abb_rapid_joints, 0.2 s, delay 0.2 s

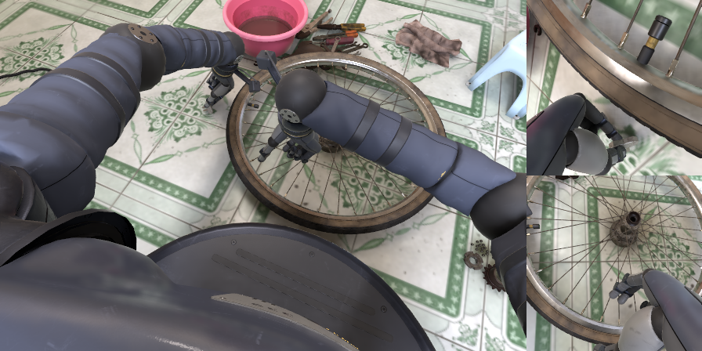R joints 62 1 -81 93 49 -97 123, 425 134 178, -29 39 -87, 75 -47 -46, 63, tips 15 8 124, 23 86 125, 6 86 125, -10 41 66, -21 39 59. L joints 71 25 -119 34 85 -57 5, 599 418 27, -52 48 -71, -81 0 59, 0, tips 14 -37 124, 16 -55 126, 7 -45 63, -10 -43 56, -22 -42 51. Torso joints 9. Camera 109 26 701, 43 19 -88, 40 -92 0
T_ROB_R: MoveAbsJ [61.6,1.1,-80.7,92.9,49.2,-96.5,122.9], vmax, fine, tool0;
T_ROB_R: g_MoveTo 63.1;
T_ROB_R: Set_thumb [15.0,7.8,124.3];
T_ROB_R: Set_index [23.4,85.5,125.4];
T_ROB_R: Set_middle [6.3,86.1,125.3];
T_ROB_R: Set_ring [-9.9,40.6,65.7];
T_ROB_R: Set_little [-21.0,39.2,59.5];
T_ROB_L: MoveAbsJ [71.2,24.9,-118.6,33.7,84.6,-57.0,4.6], vmax, fine, tool0;
T_ROB_L: g_MoveTo 0.0;
T_ROB_L: Set_thumb [14.3,-37.1,124.4];
T_ROB_L: Set_index [16.1,-54.8,125.7];
T_ROB_L: Set_middle [6.8,-45.5,62.6];
T_ROB_L: Set_ring [-9.8,-43.2,56.3];
T_ROB_L: Set_little [-21.6,-42.2,50.8];
Set_torso [8.9];

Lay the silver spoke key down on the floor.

T_ROB_R: MoveAbsJ [64.5,1.6,-78.8,94.5,52.5,-99.0,123.0], vmax, fine, tool0;
T_ROB_R: g_MoveTo 62.5;
T_ROB_R: Set_thumb [14.5,7.1,124.3];
T_ROB_R: Set_index [23.5,85.4,125.5];
T_ROB_R: Set_middle [5.9,85.0,125.0];
T_ROB_R: Set_ring [-9.9,40.5,65.1];
T_ROB_R: Set_little [-21.5,39.1,59.0];
T_ROB_L: Set_thumb [16.7,-49.3,120.3];
T_ROB_L: Set_index [18.2,-42.7,121.5];
T_ROB_L: Set_middle [6.8,-45.5,62.5];
T_ROB_L: Set_ring [-9.9,-42.8,56.4];
T_ROB_L: Set_little [-21.3,-42.3,50.8];
